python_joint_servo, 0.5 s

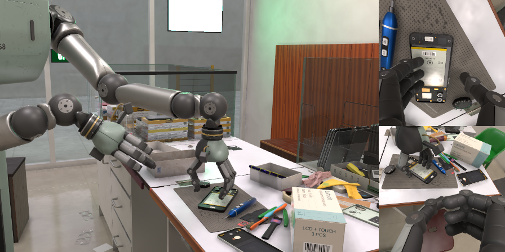R joints 4 6 -10 115 -37 -57 101, 598 -57 149, 72 40 -57, 60 -77 22, 0, tips 0 0 145, 23 11 108, 0 11 108, -23 11 108. L joints 48 -10 -9 42 19 -92 -5, 699 116 39, -1 0 -100, -100 -1 1, 61, tips 0 41 145, 23 -39 147, 0 -38 147, -23 -39 146. Torso joints 747. Camera 1013 -813 417, -37 91 -20, 92 38 1
right.servo_j([0.069, 0.096, -0.173, 2.001, -0.654, -0.988, 1.757])
right.gripper.move(0.000)
right.move_thumb(0.000, 0.000, 0.145)
right.move_index(0.023, 0.011, 0.108)
right.move_middle(0.000, 0.011, 0.108)
right.move_ring(-0.023, 0.011, 0.108)
left.servo_j([0.842, -0.168, -0.163, 0.738, 0.324, -1.599, -0.082])
left.gripper.move(0.061)
left.move_thumb(0.000, 0.041, 0.145)
left.move_index(0.023, -0.039, 0.147)
left.move_middle(0.000, -0.038, 0.147)
left.move_ring(-0.023, -0.039, 0.146)
torso.move(0.747)

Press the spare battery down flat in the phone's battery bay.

right.move_ring(-0.023, 0.011, 0.109)
left.servo_j([0.947, -0.180, -0.104, 0.539, 0.268, -1.434, -0.051])
left.gripper.move(0.062)
left.move_middle(0.000, -0.039, 0.146)
left.move_ring(-0.023, -0.038, 0.147)
